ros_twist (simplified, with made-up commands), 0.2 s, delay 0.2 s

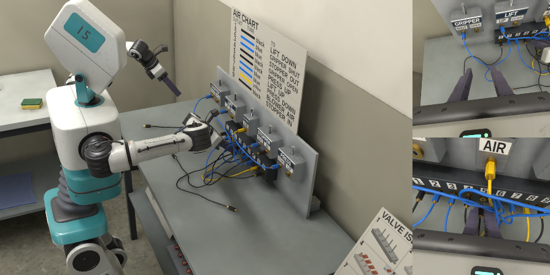R 633 1 933, 73 1 -68, 1 -100 -1, 14. L 477 278 1117, 58 0 -82, -1 -100 0, 46. Base. Camera -124 -1472 2010, 34 78 -52, 92 -39 1

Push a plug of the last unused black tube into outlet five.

right_twist: {linear: {x: 0.002, y: 0.000, z: -0.002}, angular: {x: 0.00, y: 0.00, z: 0.00}}
right_gripper: {position: 0.000}
left_twist: {linear: {x: 0.000, y: 0.000, z: 0.000}, angular: {x: 0.00, y: 0.00, z: 0.00}}
left_gripper: {position: 0.046}
cmd_vel: {linear: {x: 0.000, y: 0.000}, angular: {z: 0.00}}
